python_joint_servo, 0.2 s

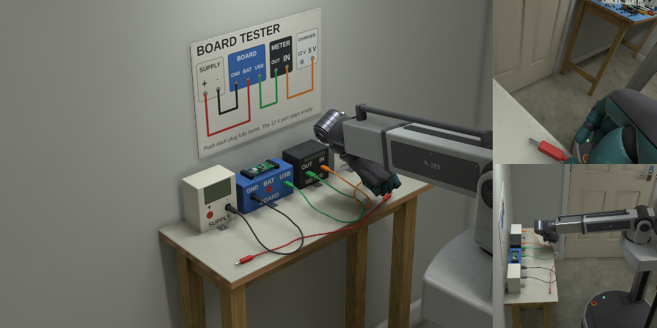R joints 12 79 138 -30 -103 160, 563 -228 37, 13 -30 -94, -97 -26 -5, 5, tips 18 31 104, 18 64 105, 6 36 87, -9 31 78, -18 32 70. Torso joints 699. Base. Camera -550 1185 1041, 67 -58 -46, -67 -74 -4
arm.servo_j([0.208, 1.371, 0.138, -0.525, -1.799, 2.784])
arm.gripper.move(0.005)
arm.move_thumb(0.018, 0.031, 0.104)
arm.move_index(0.018, 0.064, 0.105)
arm.move_middle(0.006, 0.036, 0.087)
arm.move_ring(-0.009, 0.031, 0.078)
arm.move_little(-0.018, 0.032, 0.070)
torso.move(0.699)
base.move(0.000, 0.000, 0.000)

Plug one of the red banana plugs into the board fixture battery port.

arm.servo_j([0.231, 1.340, 0.148, -0.523, -1.783, 2.808])
arm.move_index(0.018, 0.065, 0.105)
arm.move_middle(0.006, 0.036, 0.086)
arm.move_little(-0.018, 0.033, 0.071)
